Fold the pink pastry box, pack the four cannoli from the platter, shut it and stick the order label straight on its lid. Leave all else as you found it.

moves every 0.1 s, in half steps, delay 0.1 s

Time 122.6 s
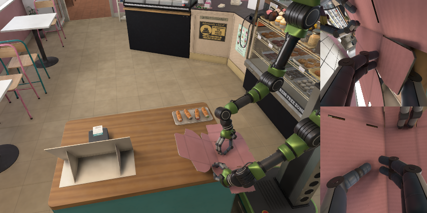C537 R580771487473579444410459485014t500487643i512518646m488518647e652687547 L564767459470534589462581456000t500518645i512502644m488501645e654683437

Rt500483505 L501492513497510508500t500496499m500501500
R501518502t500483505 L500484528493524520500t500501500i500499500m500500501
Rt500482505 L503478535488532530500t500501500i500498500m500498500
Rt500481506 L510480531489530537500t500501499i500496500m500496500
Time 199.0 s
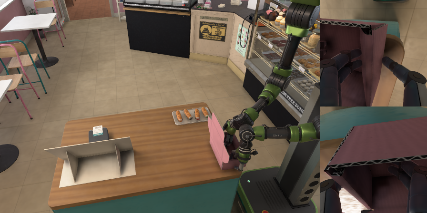C537 R583770511466594495513500401055t500464645i512536646m488535646e665689550 L592768465487595530510531406036t500524644i512469646m488472646e679689448

L502508488t500494498i500506499m500507499
L502504488t500494498i500506499m500508499
L501502491t500494499i500507499m500508499
L500502494t500495499i500507499m500509499
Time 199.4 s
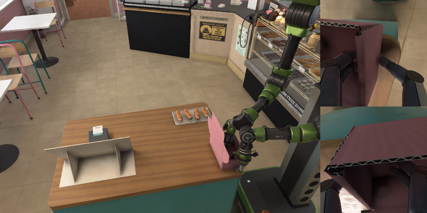C537 R583770511466594495513500401055t500464645i512536646m488535646e665689550 L592769463487595530510531406026t500517643i512474646m488475646e679689448

Lt500495499i500508499m500510498
Lt500494498i500509498m500511497
R499500498500500500500i500518502 L499500498t500494498i500510498m500512497
Lt500493498i500511497m500513497
Ri500516502 Lt500492497
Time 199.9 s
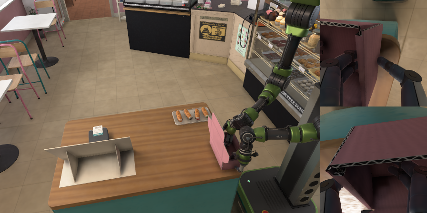C537 R584770511466594495513499401056t500464645i512538647m488535646e665689550 L592769463487595530510531405021t500515643i512476646m488477646e679689448

Ri500507500 Lt500490497i500510498m500513497
Ri500501500 Lt500489496i500510497
Ri500497500 Lt500488495i500511497m500513496
Ri500494500 Lt500487495i500512497m500515496
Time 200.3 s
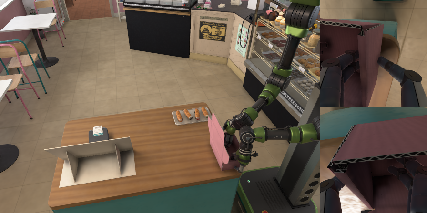C537 R583770510466594494513499401062t500464645i512550649m488535646e665689550 L592769463487595530510531405020t500515643i512477646m488478646e680689448

Ri500491499
Ri500489499 Lt500485494i500513496m500516495
R503506503504500500500i500487499
R506516504509500501500i500488499 L501500504501498502500t500484493i500515495m500517494
